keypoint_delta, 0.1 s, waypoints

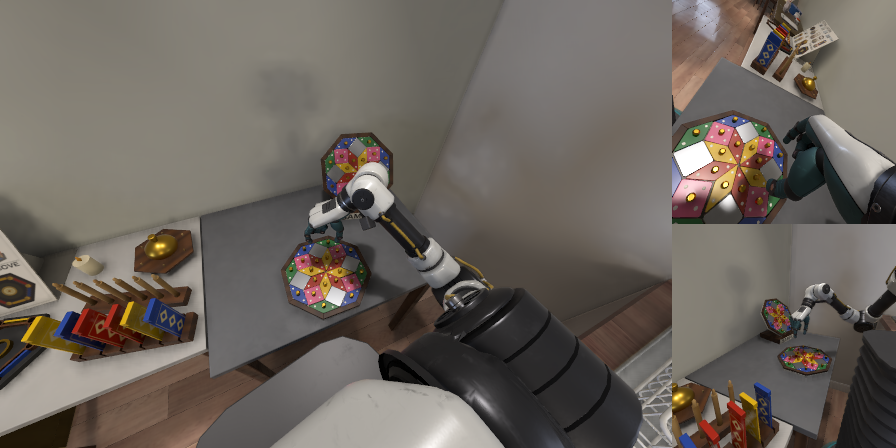R -24 512 375, -3 100 0, -100 -3 -7, 40, tips 15 9 125, 15 84 125, 7 43 74, -10 41 66, -22 39 59. Base. Camera 1435, 2 76 65, 100 -2 0

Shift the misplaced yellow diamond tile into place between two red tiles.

done
